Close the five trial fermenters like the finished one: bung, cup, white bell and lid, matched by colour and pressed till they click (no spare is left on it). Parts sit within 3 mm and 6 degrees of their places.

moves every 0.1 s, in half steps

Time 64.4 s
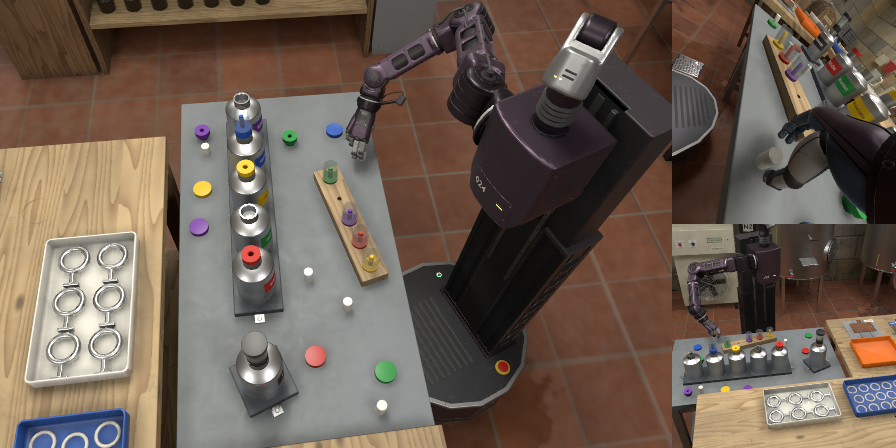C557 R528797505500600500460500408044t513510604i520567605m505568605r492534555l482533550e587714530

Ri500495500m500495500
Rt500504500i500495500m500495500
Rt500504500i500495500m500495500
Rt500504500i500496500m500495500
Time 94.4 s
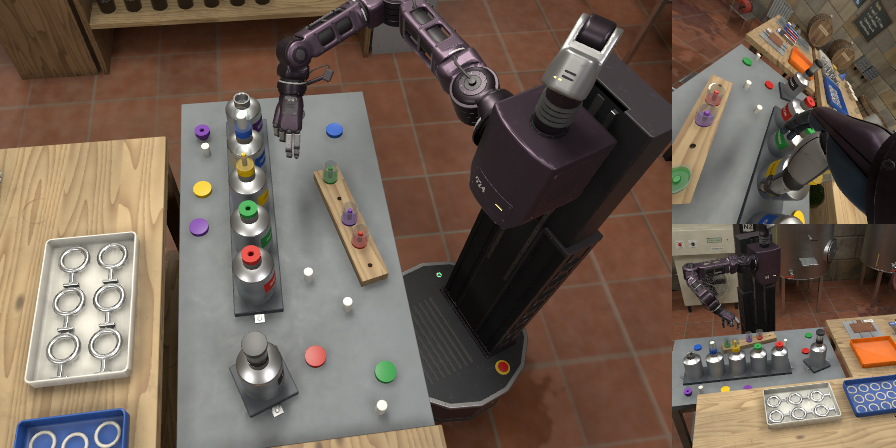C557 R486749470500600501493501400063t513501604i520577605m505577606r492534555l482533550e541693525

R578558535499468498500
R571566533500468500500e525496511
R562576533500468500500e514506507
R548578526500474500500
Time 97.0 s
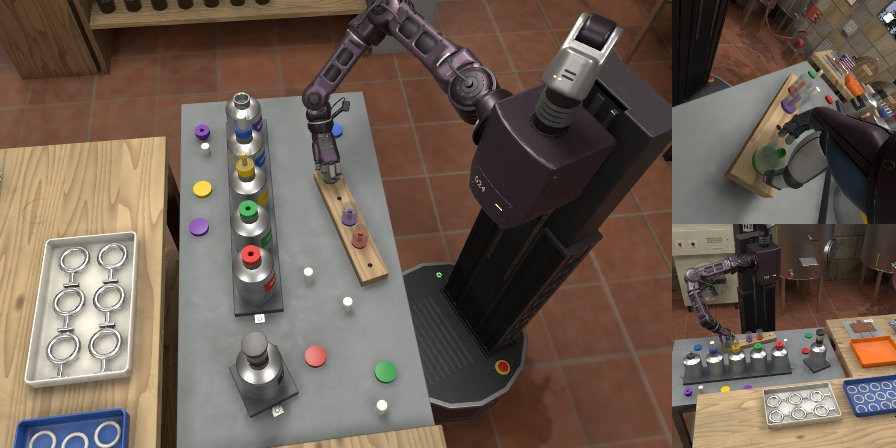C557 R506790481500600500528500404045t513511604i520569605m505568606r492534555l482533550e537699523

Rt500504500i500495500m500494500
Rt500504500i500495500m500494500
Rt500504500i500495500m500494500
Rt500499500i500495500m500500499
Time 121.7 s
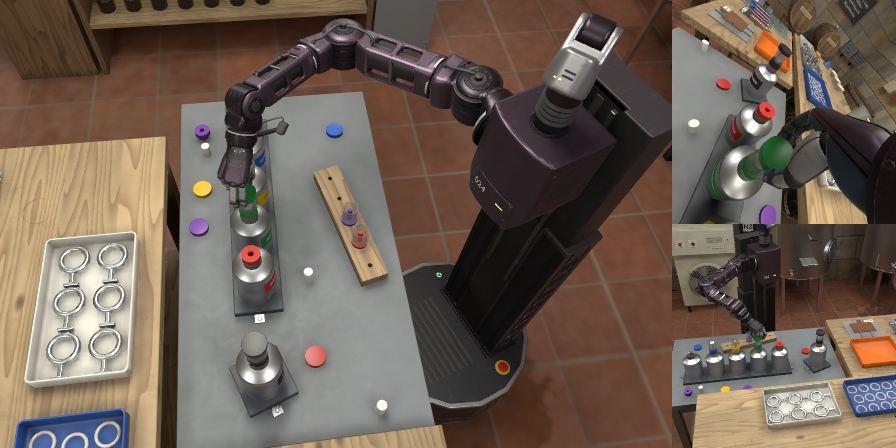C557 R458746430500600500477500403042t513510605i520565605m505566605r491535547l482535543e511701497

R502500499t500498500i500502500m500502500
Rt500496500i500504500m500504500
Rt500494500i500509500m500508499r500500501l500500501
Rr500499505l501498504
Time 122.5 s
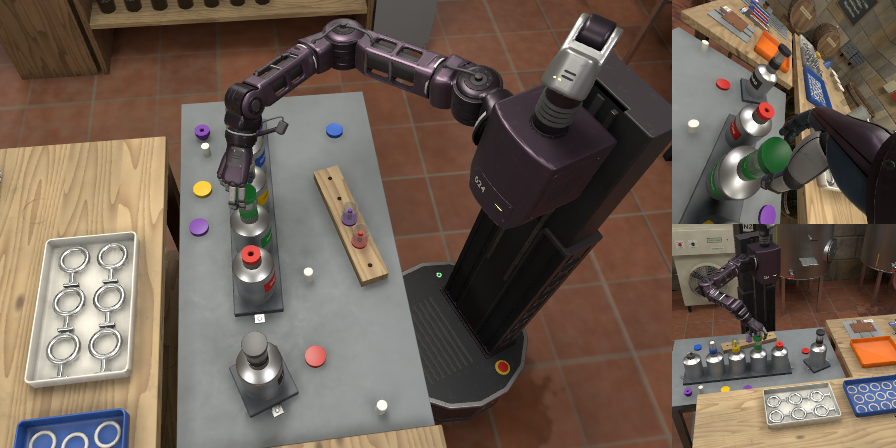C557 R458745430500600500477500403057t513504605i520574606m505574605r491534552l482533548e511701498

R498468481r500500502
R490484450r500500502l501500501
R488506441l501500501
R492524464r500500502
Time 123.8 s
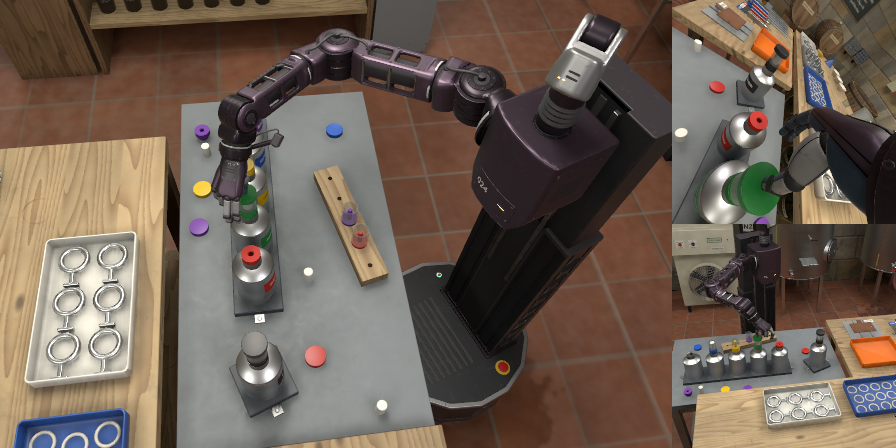C557 R457744421500600503476503403059t511503604i520574606m505575605r491534555l482533550e506701489

R506482504496498500500i500503500
R536472507494488501500t503498501
R575472509494476501500t500498500e526488547
R598490512497466499500e530490550
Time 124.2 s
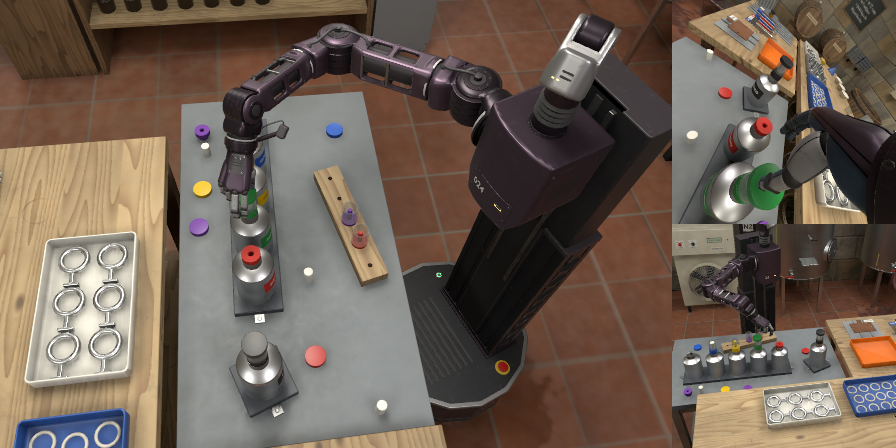C557 R463740423500600501484501401062t514502605i520577606m506577605r491534555l482533550e509700495

R601506513500462500500
R594518512500460500500t499500500
R586522511499460498500
R582526511499460498500
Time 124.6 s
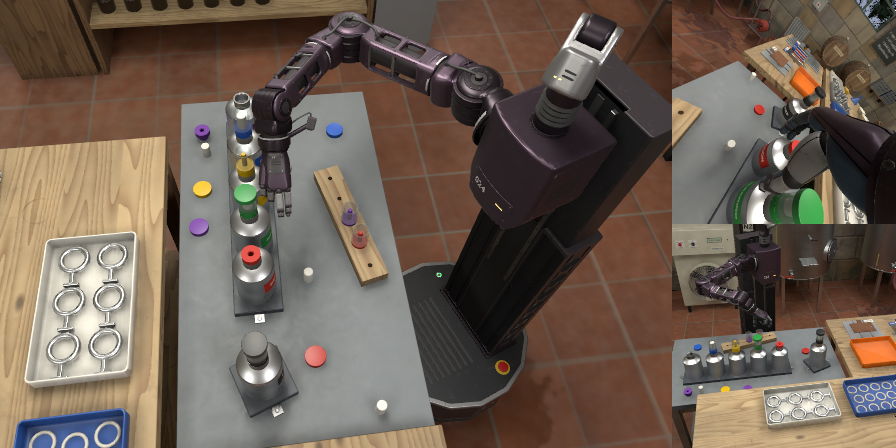C557 R482743426500600500511500401063t513502605i520577606m506577605r491534555l482533550e514700503

R579528510499460498500
R577530509500460500500
R574534508500460500500
R572536508501460497500
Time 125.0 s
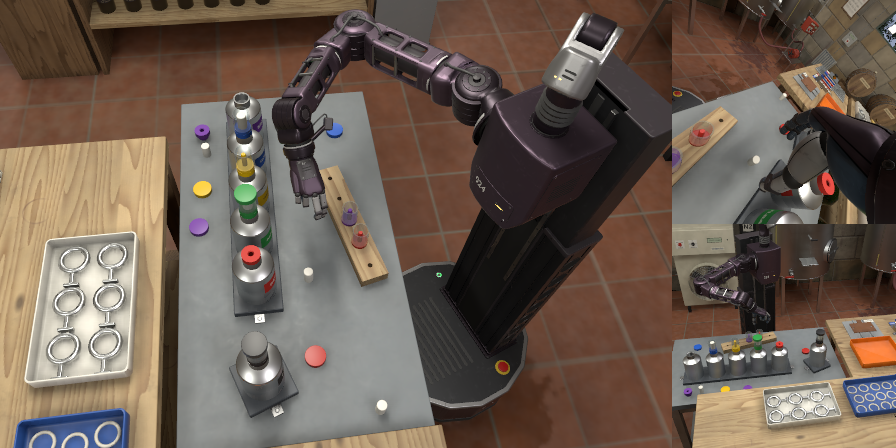C557 R497749428499600500539500408062t513502605i520577606m506577605r491534555l482533550e517702506

R570540509501460497500
R568544508500462500500
R568548508500462500500
R570556507500460500500
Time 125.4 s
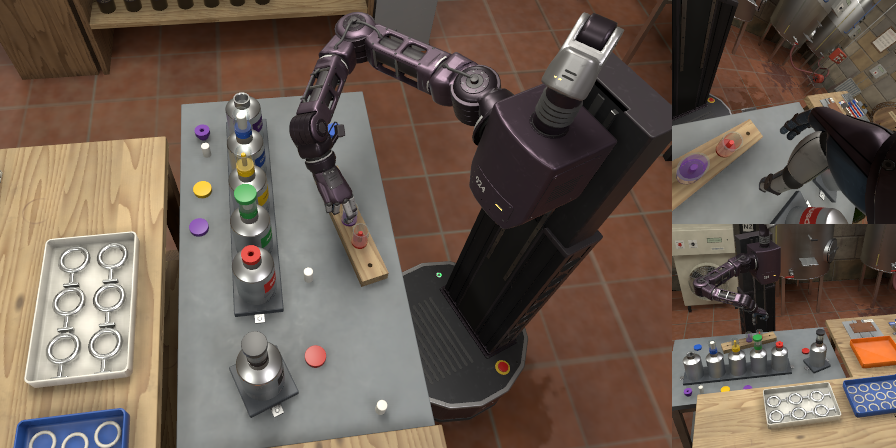C557 R511758430500600500563500422062t513502605i520577606m506577605r491534555l482533550e518705507

R568564508502460499500e496520491
R558570506502466499500e492518488
R546568503500472500500e493524485
R529556502500480500500e494522487
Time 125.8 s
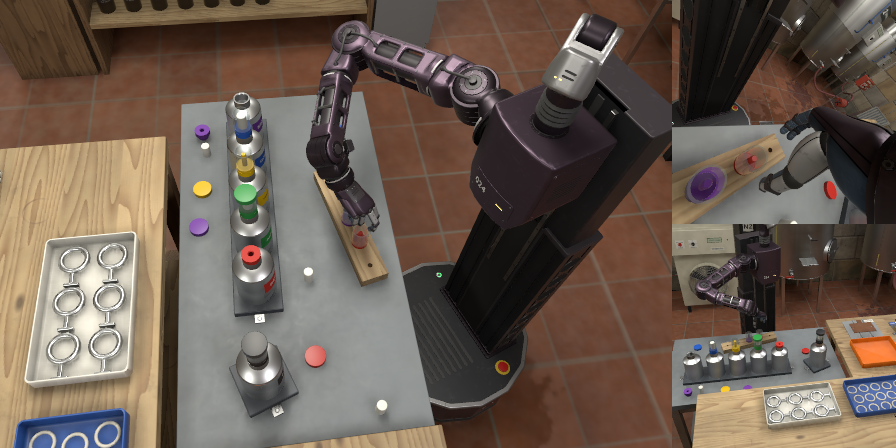C557 R523772432500600500580500440062t513502605i520577606m506577605r491534555l482533550e517709505

R514540502500486500500e495516489
R504520500e497508495
Re502508499
hold
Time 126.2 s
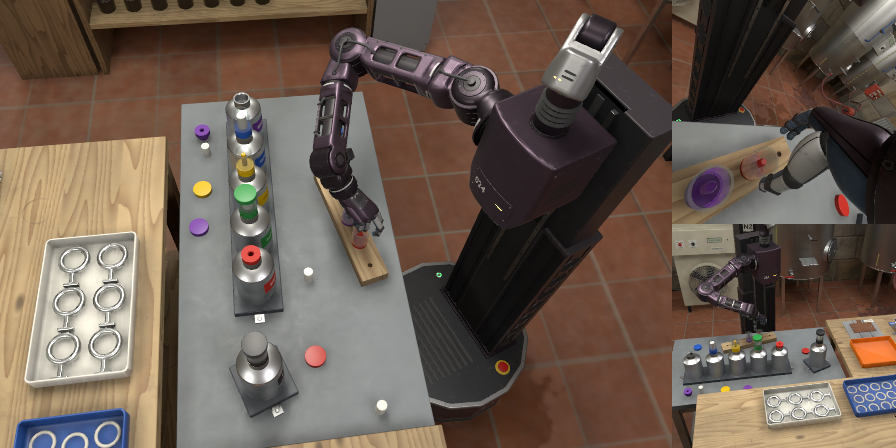C557 R525778432500600500584500445062t513502605i520577606m506577605r491534555l482533550e517712503

hold
hold
R501530497t500503500i500496500m500495500
R501560497
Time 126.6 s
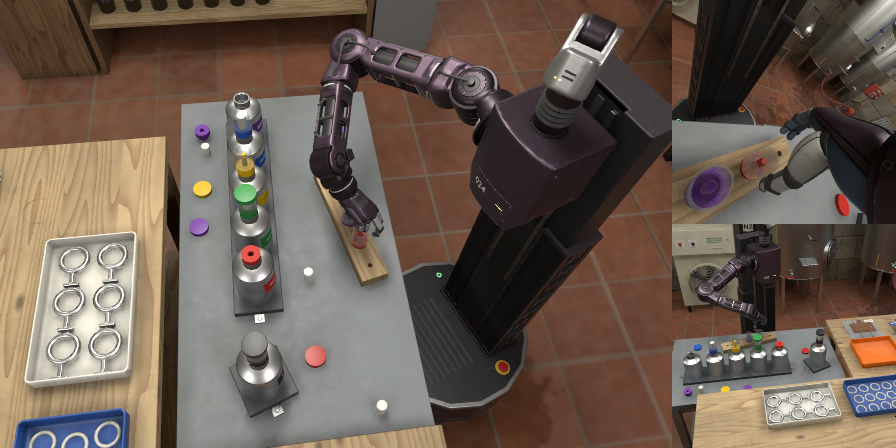C557 R525779432500600500583500445061t513502605i520576606m505576605r491534555l482533550e517713503

R501564497m500495500
R502550499500500500500t500503500i500497500m500495500
R502528499t500503500i500496500m500495500
Rm500495500
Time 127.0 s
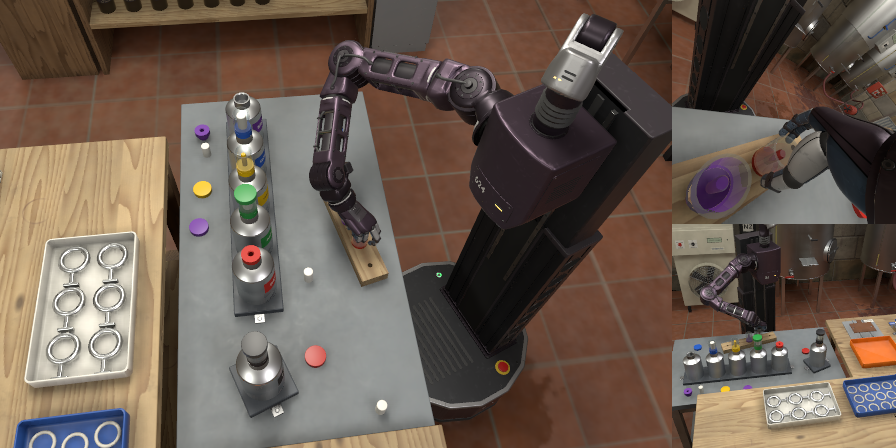C557 R525790432500600500583500445052t513506605i520572606m505569605r491534555l482533550e516718500

Rt499503500i500496500m500495500
Rt499503500i500496500m500495500
Rt500503500i500496500m500495500
Rt500503500i500495500m500495500
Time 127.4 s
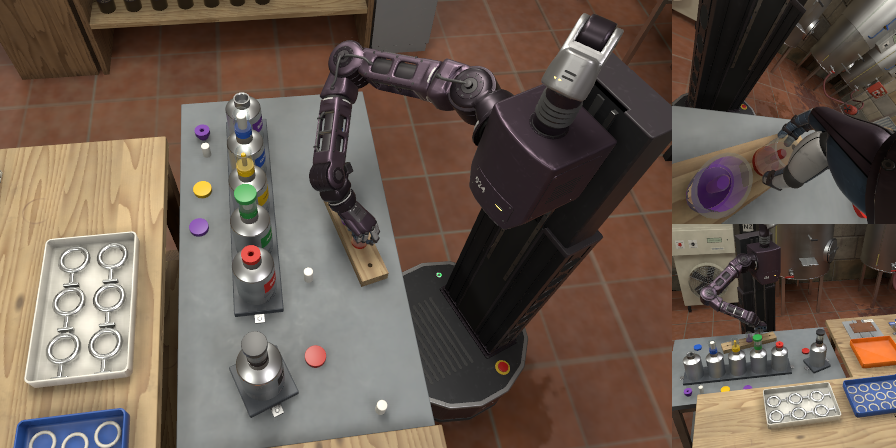C557 R525790432500600500583500445043t512509605i520567606m505563605r491534555l482533550e516718500

Rt500504500i500495500m500495500
Rt500504500i500494500m500494500
Rt500500499i500494500m500500499
Ri500494499m500500499
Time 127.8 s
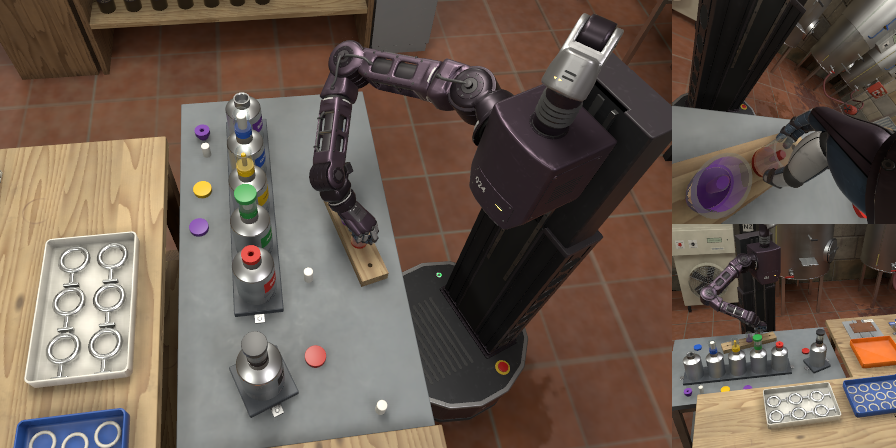C557 R525790432500600500583500445037t513510605i520560606m505560606r491534555l482533550e516718500

Ri500493500
Rt500507499i499497499m500496499
R502494499t501512499i499497499m500494499r500500497l500500498
R502468499t501510500i499498499m500496500
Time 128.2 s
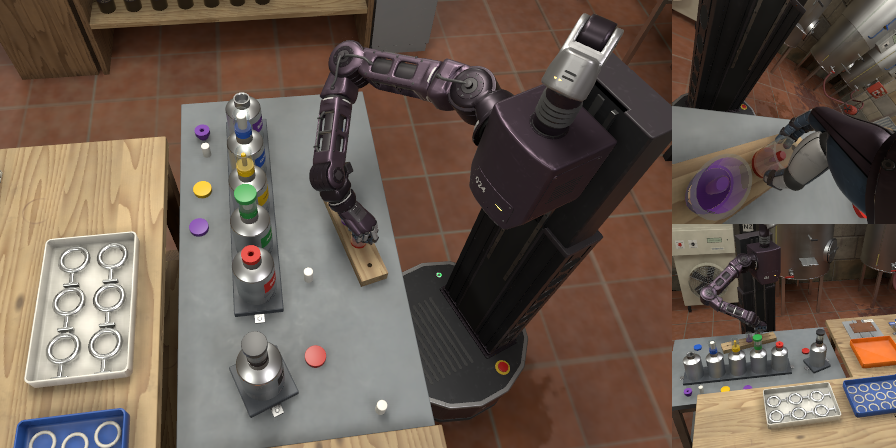C557 R525790432500600500583500445035t512511604i520558605m505559605r491534555l482533549e516718500

R497440497t501510500i499496499m500496499
R482422489500508500500t501511499i499495499m500494498r500500498l501500498e495462509
R460420476500518500500t501512499i499494499r500500498
R438422467500528500500t501513498i499493498m500493498r500500498l501501498
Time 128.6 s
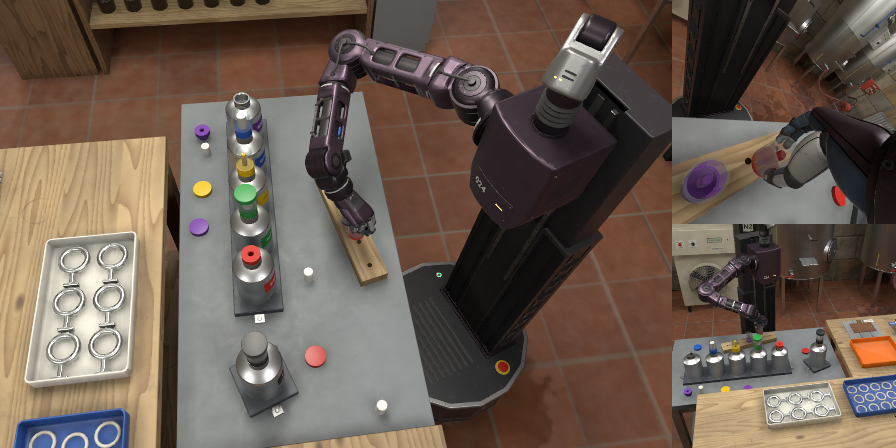C557 R521776430500600500580500440035t513511605i520559605m506559605r491534552l482533547e516711502

R424424460500532500500t501515498r500500498l500500498
R419430458500536500500t501516497i499492498m499492497r500500498l500500498
R416434457500540500500r500501498l500500498
R415438455500540500500r500501498
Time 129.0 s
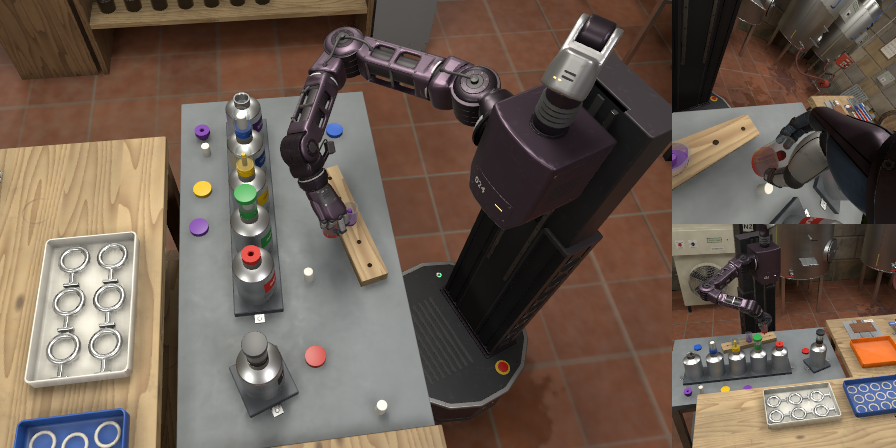C557 R504761422500600500563500422034t513512604i520558605m505559605r492534549l482533544e512708498

R415442454500540500500
R413446454500540500500e473478460
R410448453501540502500
R407450452501540502500
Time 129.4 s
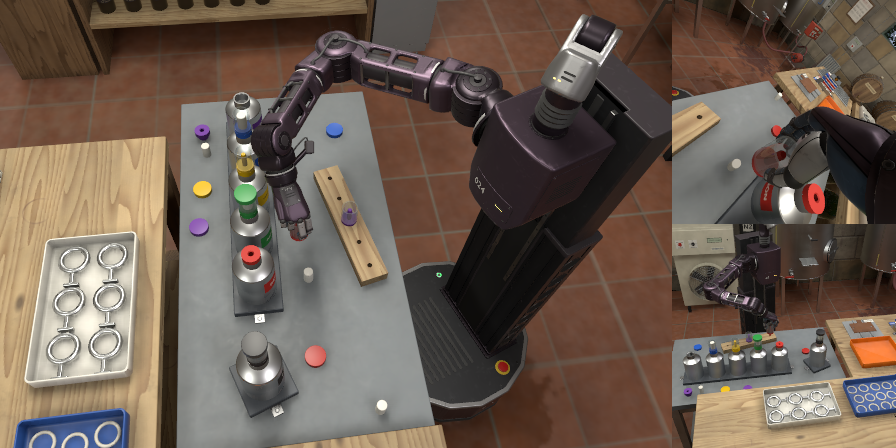C557 R486750413501600500538500408034t513512604i520558605m505559605r492534548l482533544e507704490

R407454451499538503500
R413462454499532503500
R424472460501524502500
R445486471501516502500
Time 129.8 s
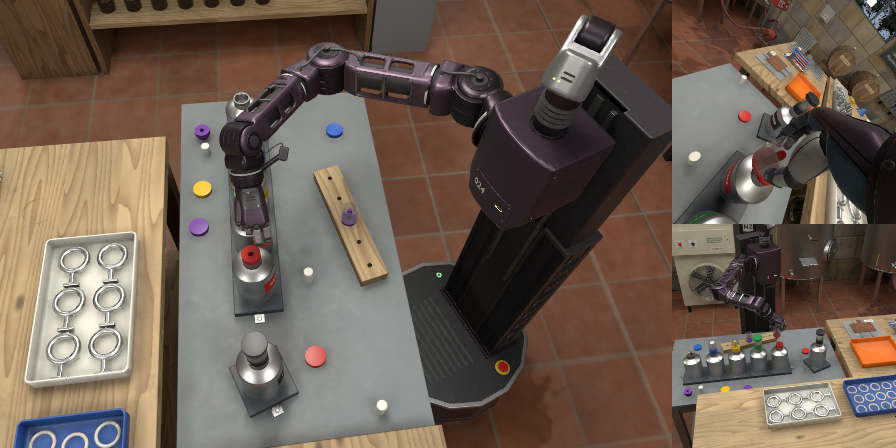C557 R468742403501600500516500401034t513512604i520558605m505559605r492534548l482533544e502701478

R462496480501510502500t500516498r500501499l500501499
R482500491
R496500495
hold
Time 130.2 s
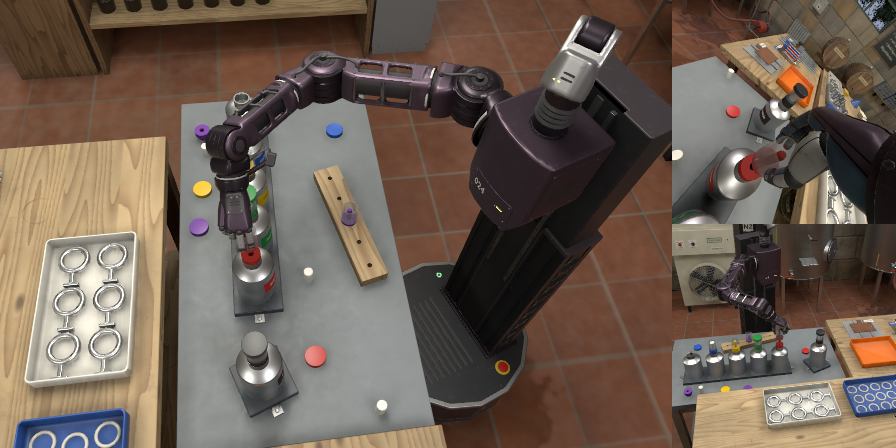C557 R462741401501600500512500401034t512512604i520558605m505559605r492535547l482534543e500701473

hold
hold
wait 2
R504510500t501528493i499487496m500487495l500500501
R506522499498500501500t504542484i498480493m500480491
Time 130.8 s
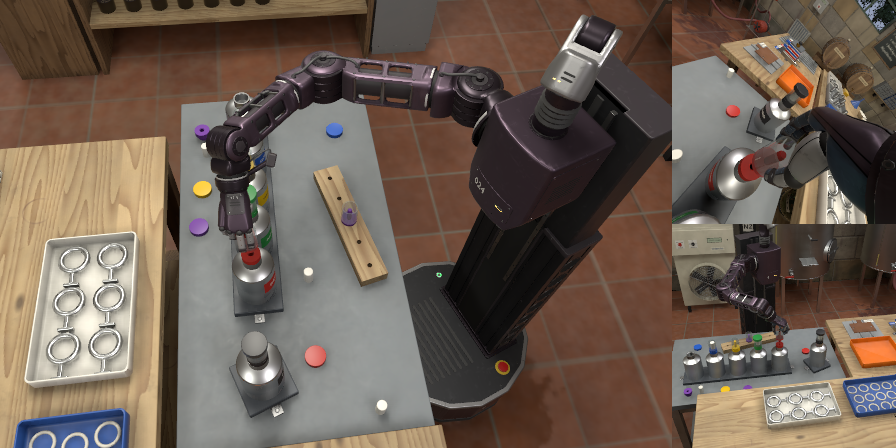C557 R462742401500600500512500401034t512512604i520558605m505559605r492535547l482534543e500702473

R504526500t505545481i497478492m500478490
R502526499t506546480i496476491m499476489r500501500l500501500e500504500
R502526499e503508501
R504530498e503514501
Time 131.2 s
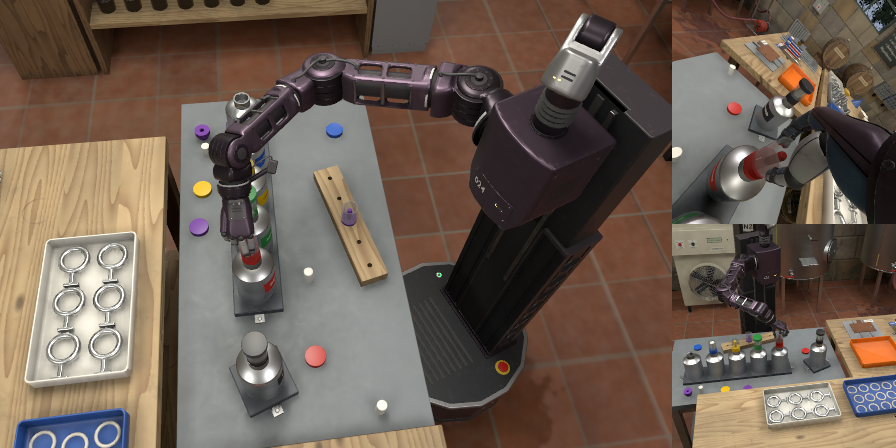C557 R462748401500600500512500401033t511512605i517557605m508558605r492536547l481535543e501704473

R504538498t507547479e502518499
R502540499t507545481i500479492m496479490l500500499
R503538501t506538487i501483495m496482493r500500499
R500544500t506542484i500480493m497481492
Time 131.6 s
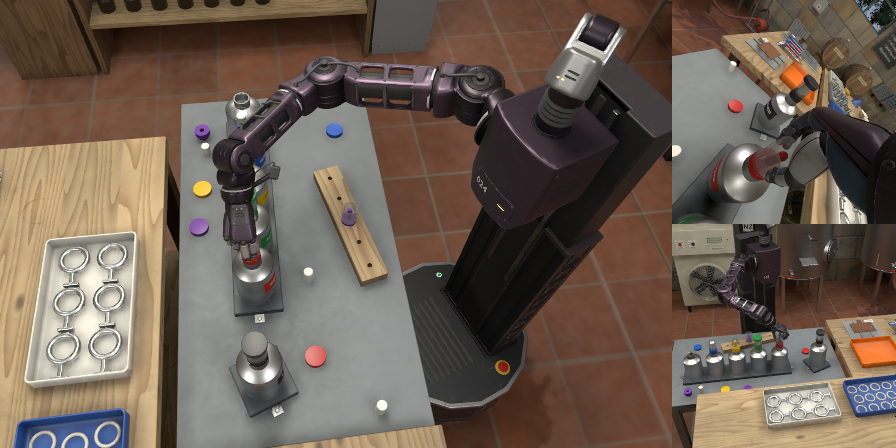C557 R463752401499600499511499401032t511512604i519556605m505558604r492536547l481535543e501706473

R498542501t507545481i498478492m499479491
R500538500t507547479i497478491m500479491
hold
hold
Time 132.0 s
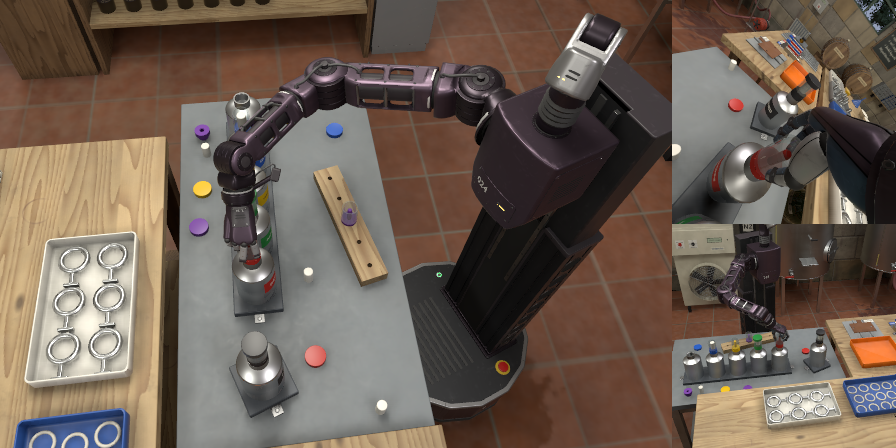C557 R463753401499600499512499401030t511512604i524554604m499556603r492536546l481535542e501707473

Ri494480492
R497520499t503526494i496490497m504489496
R497504499t499500500i499500500m501500500
R497496499t500498500i499503500m499502500
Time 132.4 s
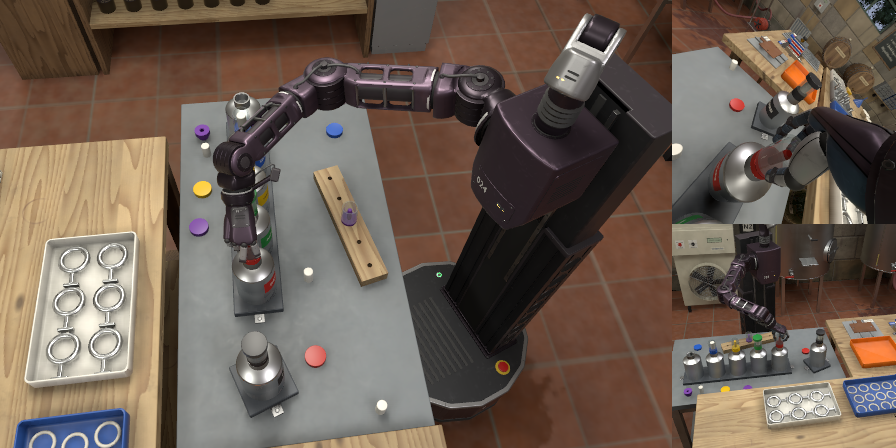C557 R463753401499600500512500401032t511511604i524555605m499556603r492536546l481535542e501706473

R500496500t500496500i500504500m498503500
Rt500493499i500512500m499511501r500499501l500500501
Rt501490500i498519500m502516502r500499503l501498504
Rt501495500i498515500m505513501r500498506l501499503
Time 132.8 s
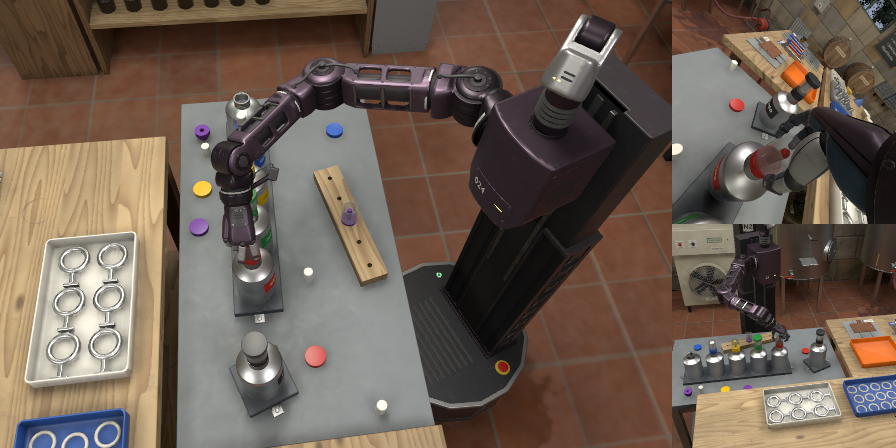C557 R463753401500600500512500401050t511504604i524567605m498567605r492535548l481535544e501706473

Rt501500500i497507500l500499503
R502498499t501503500i497501500m504502500l500500502
R502478499m503501500r500500502
R502444499r500500502l500500501
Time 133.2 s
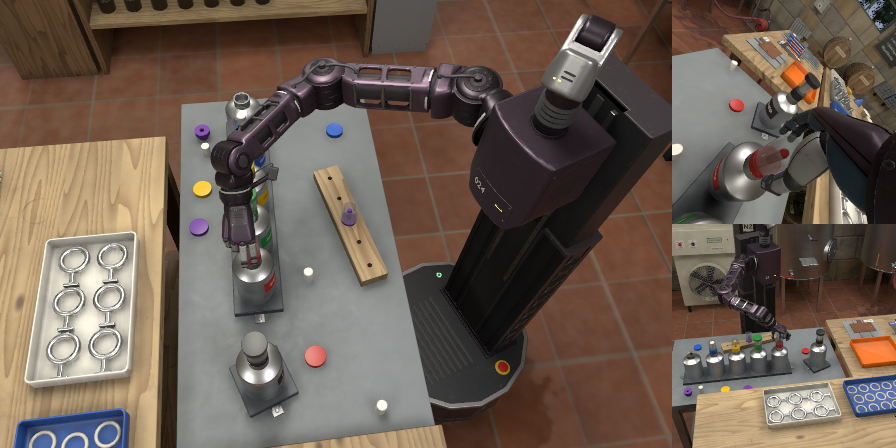C557 R462752401500600500512500401057t513504604i520575605m504574605r492534553l482534547e501706473

R522432490500502500500r500500503l501499503
R554452473
R578482455500502500500e503486512
R592504442500504500500e500492500
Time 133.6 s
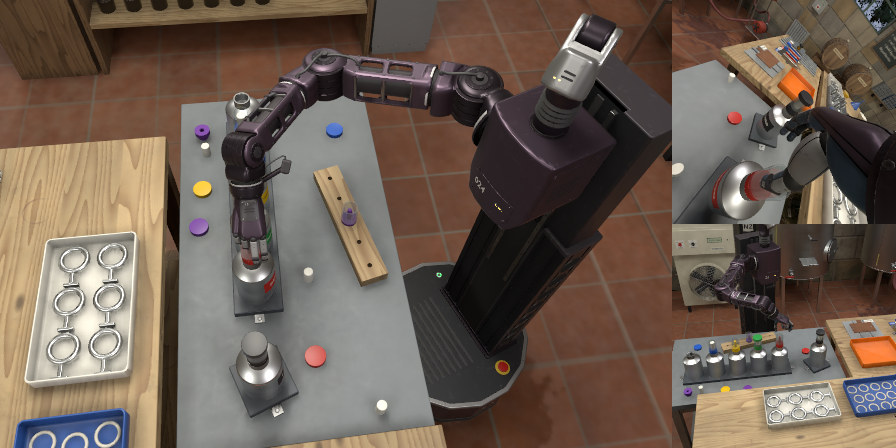C557 R471742396500600500510500401057t513504604i520575605m505574605r492534556l482533550e501701475

R596516436500504500500e497498488
R593524435500504500500e494502477
R590526432500506500500
R586528429500506500500
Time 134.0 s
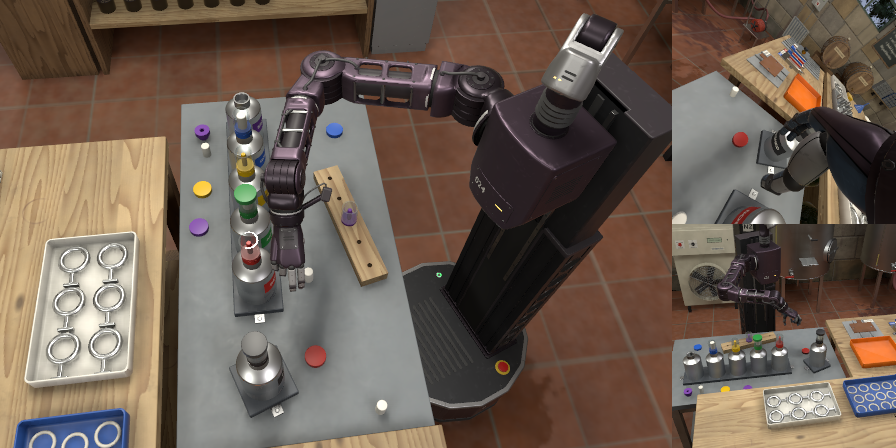C557 R490747383499600500507500400057t513504604i520575605m505574605r492534556l482533550e500701470

R585532427499506498500
R583536426499506498500
R577538424500506500500
R575542424500506500500
